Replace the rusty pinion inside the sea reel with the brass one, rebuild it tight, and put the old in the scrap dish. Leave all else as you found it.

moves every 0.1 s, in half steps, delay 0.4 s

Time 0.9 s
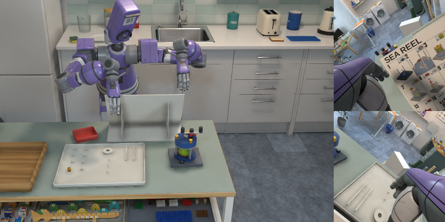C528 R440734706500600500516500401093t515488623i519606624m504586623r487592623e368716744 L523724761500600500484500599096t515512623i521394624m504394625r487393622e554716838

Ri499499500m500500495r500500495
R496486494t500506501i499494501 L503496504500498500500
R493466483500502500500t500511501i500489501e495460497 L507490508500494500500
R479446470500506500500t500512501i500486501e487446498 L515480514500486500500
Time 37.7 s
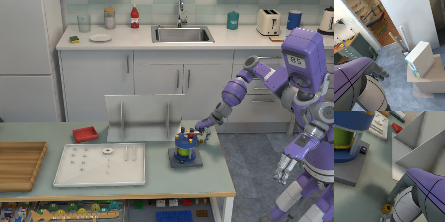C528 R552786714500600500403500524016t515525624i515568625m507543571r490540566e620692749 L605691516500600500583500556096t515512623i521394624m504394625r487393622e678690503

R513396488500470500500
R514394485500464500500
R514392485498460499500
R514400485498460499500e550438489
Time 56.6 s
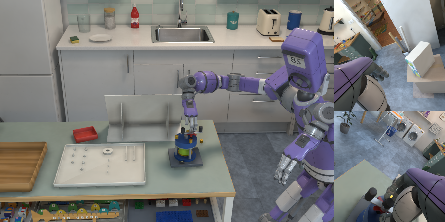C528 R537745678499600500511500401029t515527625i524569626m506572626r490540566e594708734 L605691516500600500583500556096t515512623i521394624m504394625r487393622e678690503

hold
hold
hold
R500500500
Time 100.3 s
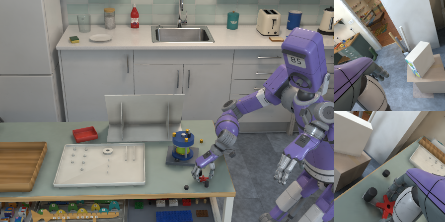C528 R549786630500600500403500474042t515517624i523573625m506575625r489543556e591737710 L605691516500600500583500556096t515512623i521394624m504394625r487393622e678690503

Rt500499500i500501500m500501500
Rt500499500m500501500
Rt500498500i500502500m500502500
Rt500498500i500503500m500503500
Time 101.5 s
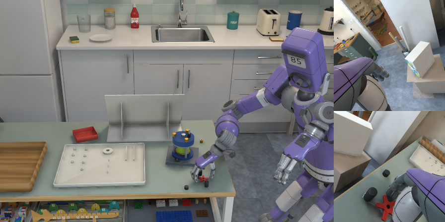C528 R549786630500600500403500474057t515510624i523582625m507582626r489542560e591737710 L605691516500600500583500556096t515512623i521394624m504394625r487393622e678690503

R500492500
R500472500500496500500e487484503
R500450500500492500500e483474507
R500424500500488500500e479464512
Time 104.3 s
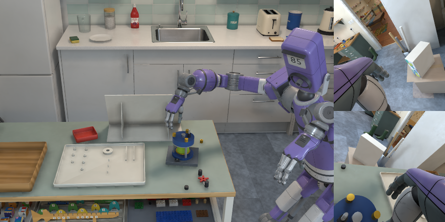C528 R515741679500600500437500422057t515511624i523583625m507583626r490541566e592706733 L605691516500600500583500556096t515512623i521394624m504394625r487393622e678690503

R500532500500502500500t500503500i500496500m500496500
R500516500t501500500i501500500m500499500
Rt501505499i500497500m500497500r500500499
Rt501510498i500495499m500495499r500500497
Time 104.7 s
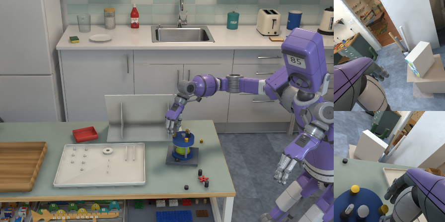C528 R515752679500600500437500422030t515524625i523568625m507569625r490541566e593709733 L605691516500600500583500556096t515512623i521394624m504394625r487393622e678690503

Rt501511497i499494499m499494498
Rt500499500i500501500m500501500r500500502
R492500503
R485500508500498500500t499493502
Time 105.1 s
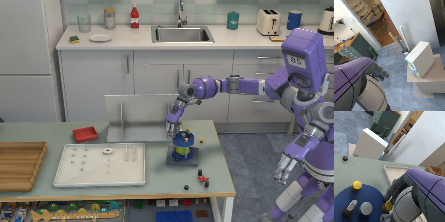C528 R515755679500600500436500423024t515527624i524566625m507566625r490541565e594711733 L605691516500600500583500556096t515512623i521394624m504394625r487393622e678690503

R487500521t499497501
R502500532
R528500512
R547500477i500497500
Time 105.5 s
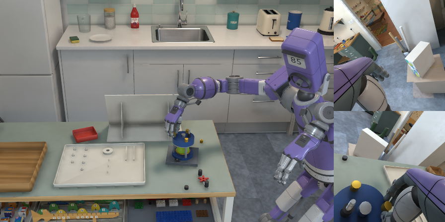C528 R514755680500600500436500423021t515529624i523565625m506565625r490540566e593711732 L605691516500600500583500556096t515512623i521394624m504394625r487393622e678690503

R532502458i500492499
R498502463i500491499e481504484
R469502491i500498500m500494499
R455500522i500501500
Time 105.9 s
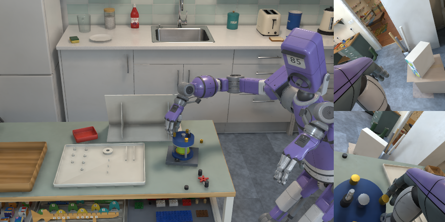C528 R515755682499600500437500423027t515527624i523573626m507565625r490541566e595710734 L604691516500600500583500556096t515512623i521394624m504394625r487393622e678690503

R476502539
R506500537m500501500
R536500509m500501500
R552500472
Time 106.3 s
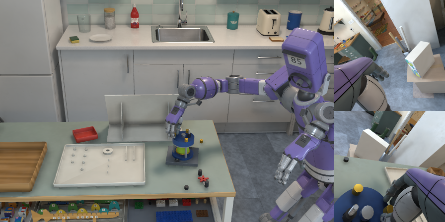C528 R514755678500600500437500422023t515527624i524564625m506566625r490541566e593710732 L605691516500600500583500556096t515512623i521394624m504394625r487393622e678690503

R533502456i500493499
R498502463i500492498
R469500491i500498499m501494498
R458500521
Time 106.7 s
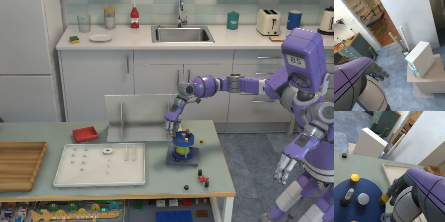C528 R515754682499600500437500423027t515528624i523573627m506566625r490541566e595709734 L605691516500600500583500556096t515512623i521394624m504394625r487393622e678690503

R476500539i500501501m500499500
R504500538i500501501
R535500506
R550500471
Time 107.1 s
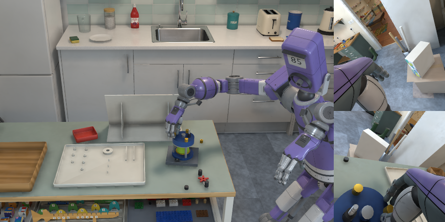C528 R515755678500600500437500422023t515527624i524564625m506566625r490541566e593711732 L605691516500600500583500556096t515512623i521394624m504394625r487393622e678690503

R535502457i501494499
R500500464i500492498
R470502492i500498499
R456500521
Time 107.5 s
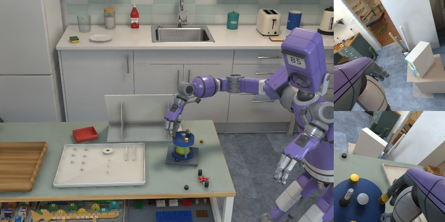C528 R514754684499600500437499423026t515527624i523571627m506565625r490541566e595710734 L605691516500600500583500556096t515512623i521394624m504394625r487393622e678690503

R475500537
R504498536
R536500509e529484528
R551500474i500499500e527482527
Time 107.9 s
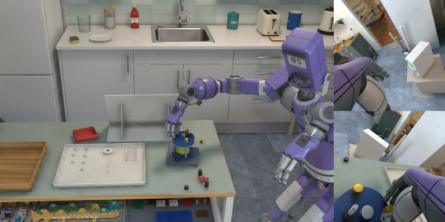C528 R515754678500600500437500422023t515527624i524564625m506566626r490541566e593711732 L605691516500600500583500556096t515512623i521394624m504394625r487393622e678690503

R535502457i500493499
R500502464i500492499
R471502490i500498500
R458500521
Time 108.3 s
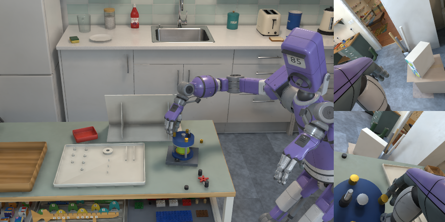C528 R515754683499600500437499423027t515527624i524573626m506565625r490541566e595710734 L605691516500600500583500556096t515512623i521394624m504394625r487393622e678690503

R474500538i500501500
R504500538i500501500
R536498509
R553500471
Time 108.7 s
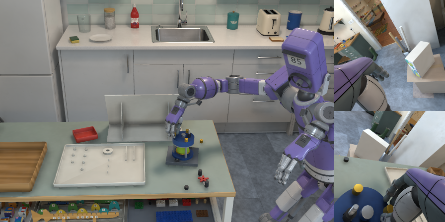C528 R515754678500600500437500422023t515527624i524564625m506566625r490541566e593710732 L605691516500600500583500556096t515512623i521394624m504394625r487393622e678690503

R534502454i500493499
R498502463i499492498
R470502492i500498500
R458500521
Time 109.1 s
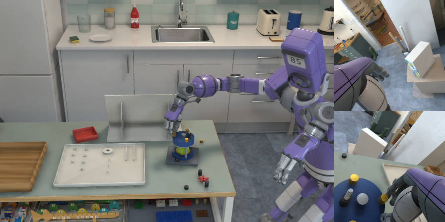C528 R515754683499600500437499423027t515527624i524574627m506565625r490541566e595709734 L604691516500600500583500556096t515512623i521394624m504394625r487393622e678690503

R474500538i500501501
R504500536i500501500
R537500507
R552500472
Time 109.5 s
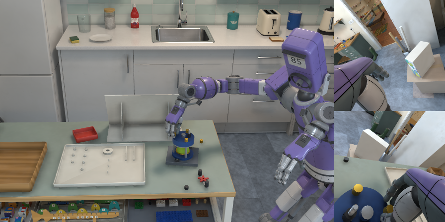C528 R514754679500600500437500422023t515527624i524565625m506566625r490541566e593711732 L605691516500600500583500556096t515512623i521394624m504394625r487393622e678690503

R533502456i500493499
R498500463i500492498m501498499
R469502491i500498499m501494498
R458500521m500498499
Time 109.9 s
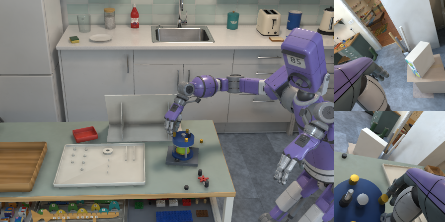C528 R514754684499600500437499423026t515527624i523572627m506565625r490541566e595710734 L605691516500600500583500556096t515512623i521394624m504394625r487393622e678690503

R477500538i500501501m500499500
R505498538i500501501m500501500
R536500509
R552500472e526486524
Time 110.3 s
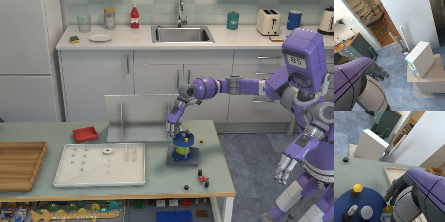C528 R515754678500600500437500422023t515527624i524564625m506566625r490541566e593711732 L605691516500600500583500556096t515512623i521394624m504394625r487393622e678690503

R532502458i500492498e505490507
R500502464i499492498m501497500e483504485
R482504487i500498500m501493499
R482504509m500497499
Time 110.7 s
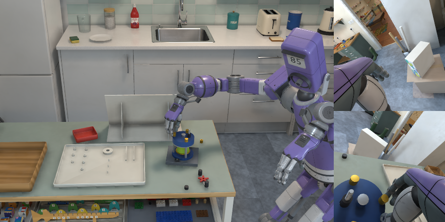C528 R514754683499600500437499423027t515527624i524573627m506566625r490541566e595710734 L605691516500600500583500556096t515512623i521394624m504394625r487393622e678690503

R490504515i500501500m500499500
Ri500501500m500501500
hold
hold
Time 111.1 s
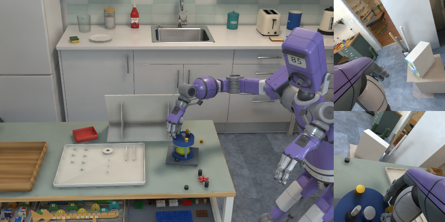C528 R515754678500600500437500422023t515527624i524565625m507565625r490541566e594710733 L605691516500600500583500556096t515512623i521394624m504394625r487393622e678690503

R490498502
R482496509498500499500
R487496522
R503498530
R530500506
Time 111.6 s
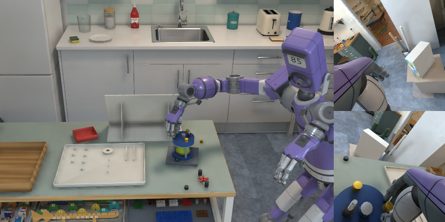C528 R515755679500600500437500422023t515527624i524566625m507566625r490541566e594710733 L605691516500600500583500556096t515512623i521394624m504394625r487393622e678690503

R547502472
R529502461i499493499
R495502466501500498500i499494499
R466502496i500499500m500495499
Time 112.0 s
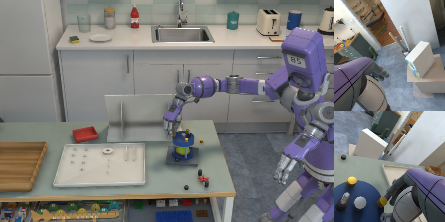C528 R512754682500600499437500422024t515527624i524566626m507566625r490541566e593710733 L605691516500600500583500556096t515512623i521394624m504394625r487393622e678690503

R457502523
R478500540m500499500
R507498535
R538498504m500501500
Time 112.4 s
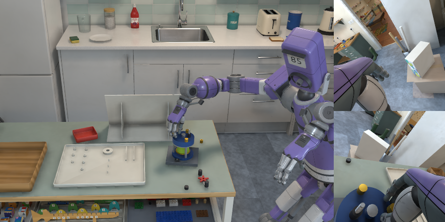C528 R517754677500600500437500423024t515527624i523565626m507567625r490541566e594710733 L605691516500600500583500556096t515512623i521394624m504394625r487393622e678690503

R550500471
R529502456i500493498
R496502464i499493498
R466500496i500499500m500495499
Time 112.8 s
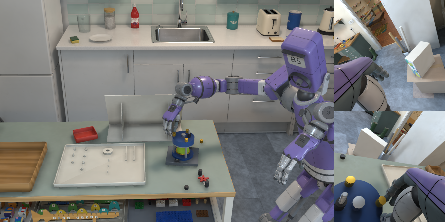C528 R512754683500600500436500423024t515527624i524567626m507565625r490541566e593710732 L605691516500600500583500556096t515512623i521394624m504394625r487393622e678690503

R459500524
R478500538
R507500535
R538500505
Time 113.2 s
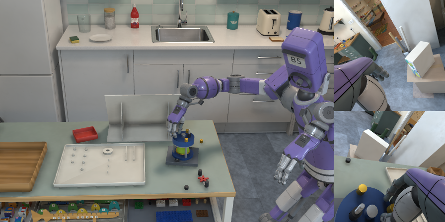C528 R517754677500600500436500423024t515527624i524565625m506567626r490541566e594711733 L605691516500600500583500556096t515512623i521394624m504394625r487393622e678690503

R550500471m500501500e525484526
R530502457i500493498
R496502464i499493498m501498499
R467500495i500499499m501495498
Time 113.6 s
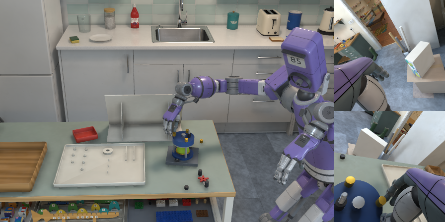C528 R512754683500600500436500423024t515527624i524567626m506565625r490541566e593711732 L605691516500600500583500556096t515512623i521394624m504394625r487393622e678690503

R457500523i500501500
R478500540m500499500
R507500535m500500501
R538500504
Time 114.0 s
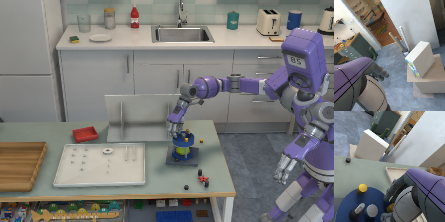C528 R517754677500600500436500423024t515527624i524565625m506567626r490541566e594710733 L605691516500600500583500556096t515512623i521394624m504394625r487393622e678690503

R551500470
R530502457i500493499
R497502465i500493499
R481500488i500498500m500495498
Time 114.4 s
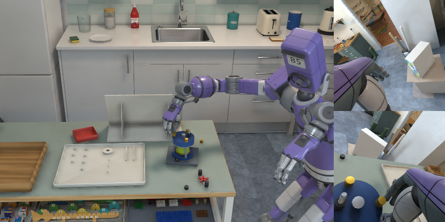C528 R512754683500600500436500423024t515527624i524567625m506565625r490541566e593710732 L605691516500600500583500556096t515512623i521394624m504394625r487393622e678690503

R484500510i500501500
R490500515
R496500507i500501500m500501500
hold
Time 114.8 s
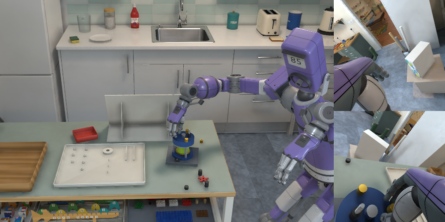C528 R517754677500600500436500423024t515527624i523565625m506567626r490541566e594710733 L605691516500600500583500556096t515512623i521394624m504394625r487393622e678690503

hold
Rt500503500i500498500m500498500
Rt500505500i500496500m500496500
Rm500496500
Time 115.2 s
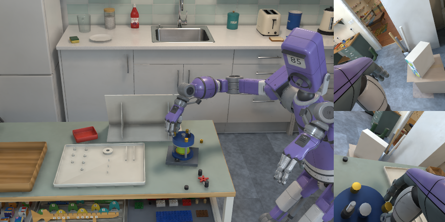C528 R514754679500600500436500423023t515527624i523566625m506565625r490541566e593711732 L605691516500600500583500556096t515512623i521394624m504394625r487393622e678690503

Rt500504500i500496500m500496500
Rt500504500i500496500m500496500
Rt500502500i500498500m500499500
Rt501504499r500500499
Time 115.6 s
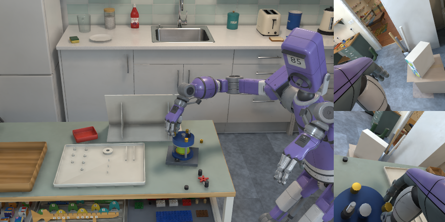C528 R514754679500600500437500423020t515530624i524564625m506564625r490541566e593711732 L605691516500600500583500556096t515512623i521394624m504394625r487393622e678690503

Rt501509497i499498499m500497498r500500497
Rt501512496i499496499m500495498
Ri499496498r500500497
Rt501511496i499495498m500494498r500500497
hold
Rr500500497
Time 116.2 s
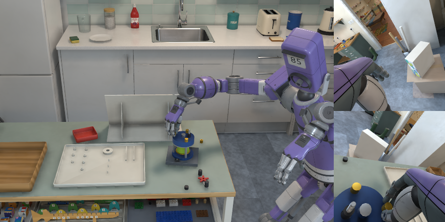C528 R515754679500600500437500423012t515534624i524560625m506561625r490541565e593711732 L605691516500600500583500556096t515512623i521394624m504394625r487393622e678690503

Rr500500497
hold
Rr500501497
R499498497
hold
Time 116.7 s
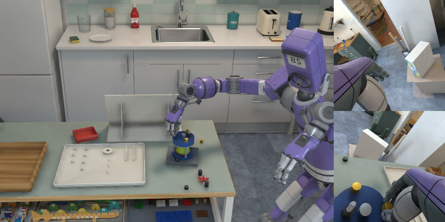C528 R515754679500600500436500423010t515534624i523559625m507559625r490541561e593711732 L605691516500600500583500556096t515512623i521394624m504394625r487393622e678690503

Rt500512497i500496499r500501499
hold
hold
hold
R501496498
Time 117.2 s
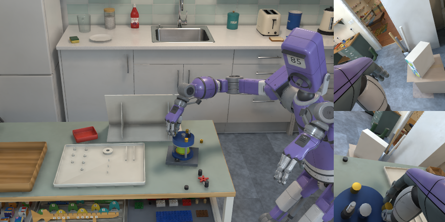C528 R514754679500600500437500423010t515534624i523559624m507559625r490542557e593711732 L605691516500600500583500556096t515512623i521394624m504394625r487393622e678690503

hold
R499494497
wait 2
R500498500500476500500
R500500500500450500500
R498500499500422500500
R498500499500406500500
R498500499500394500500
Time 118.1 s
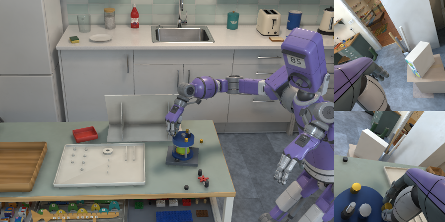C528 R515754679500600500437500422010t515534624i524559625m507559625r490542556e593711732 L605691516500600500583500556096t515512623i521394624m504394625r487393622e678690503

R499500497500392500500
R499500497501402498500
R499500497501410498500
R501500498503432499500
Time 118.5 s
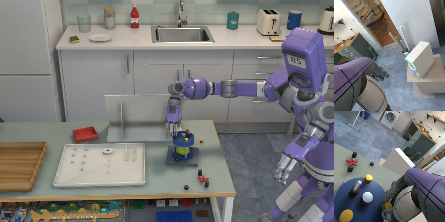C528 R514754679500600500490500400010t515535624i524559625m507559625r490542556e585713724 L605691516500600500583500556096t515512623i521394624m504394625r487393622e678690503

R501498498503464499500
R501500498503488499500
hold
hold
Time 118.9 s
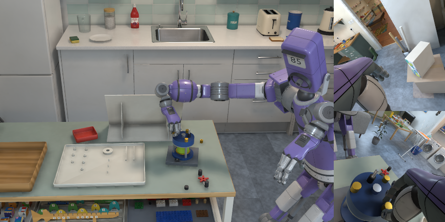C528 R514754679500600499549499413010t515535624i524559625m507559625r490542556e570707702 L605691516500600500583500556096t515512623i521394624m504394625r487393622e678690503

R500500500
R500498500
R500496500
hold
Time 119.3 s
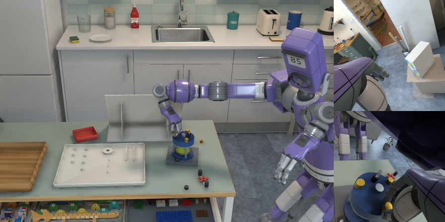C528 R514754679500600499563499422010t515534624i524559625m507559625r490542556e567703694 L605691516500600500583500556096t515512623i521394624m504394625r487393622e678690503

hold
hold
R500476500
R502452496500504500500
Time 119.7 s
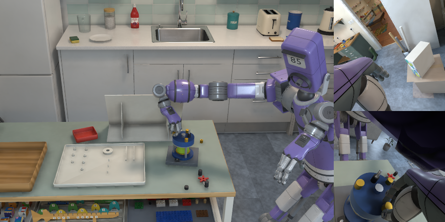C528 R514753679500600500563499422009t515535624i524559625m507559625r490542556e567703694 L605691516500600500583500556096t515512623i521394624m504394625r487393622e678690503

R505438480500520500500e517494551
R513440460500540500500e529512572
R522464439500560500500
R525490423500576500500
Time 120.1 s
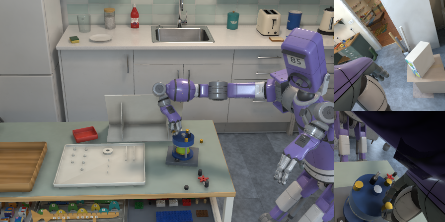C528 R514752679501600500562500422009t515535624i524559625m507559625r490542556e567702695 L605691516500600500583500556096t515512623i521394624m504394625r487393622e678690503

R529510411498582499500
R531518403498584499500
R531532406497588501500
R529546416497590501500
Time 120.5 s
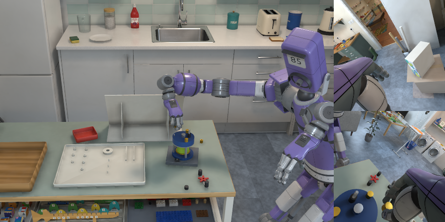C528 R517740669500600501534501406009t514535624i524559625m507559625r490542556e572704707 L605691516500600500583500556096t515512623i521394624m504394625r487393622e678690503

R522562433497592501500
R518578446497594501500
R511590465497592501500
R505602476499590502500t502511496m499495498r500501499
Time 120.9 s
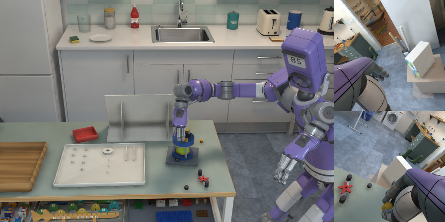C528 R523745650500600501474502403009t514535624i524559625m507559625r490542556e581712718 L605691516500600500583500556096t515512623i521394624m504394625r487393622e678690503

R503606486499588502500e510564462
R501602494501580503500e511564456
R501588498501556503500e512552463
R500570500
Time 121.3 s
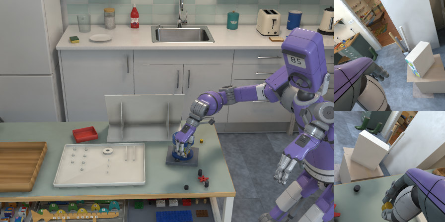C528 R526759641501600501426501433009t514535624i524559625m507559625r490542556e585720719 L605691516500600500583500556096t515512623i521394624m504394625r487393622e678690503

R499546502
R500530500
R502518501500500500500
R500506500
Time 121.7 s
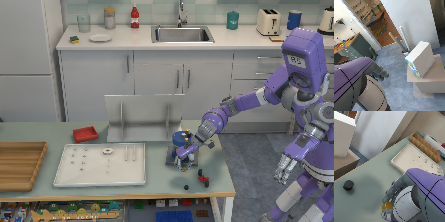C528 R527779639501600500402501480009t515536624i524560625m506559625r490543555e587732711 L605691516500600500583500556096t515512623i521394624m504394625r487393622e678690503

hold
hold
R500502500t501509497
Rt500504499i499498499m500498499
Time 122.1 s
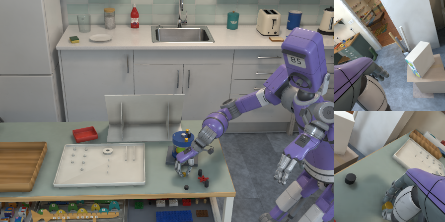C528 R527786639500600500402500483009t515536624i524560625m506559625r490543555e588735710 L605691516500600500583500556096t515512623i521394624m504394625r487393622e678690503

R500502500t500499500i500501500m500501500
hold
R500500500t500499500i500502500m500502500
R500494500t500498500i500503500m500503500
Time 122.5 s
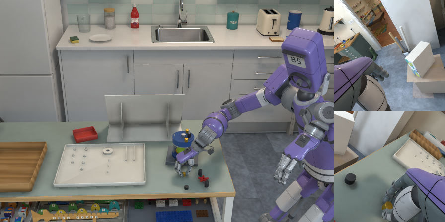C528 R527786639500600500402500483009t515536624i524560625m506559625r490543555e588735710 L605691516500600500583500556096t515512623i521394624m504394625r487393622e678690503

R500474500t500497500i500504500m500504500
R499452502
R499426502t500497500i500501500r500499502
R500408500500498500500i500501500m500501500r500498506
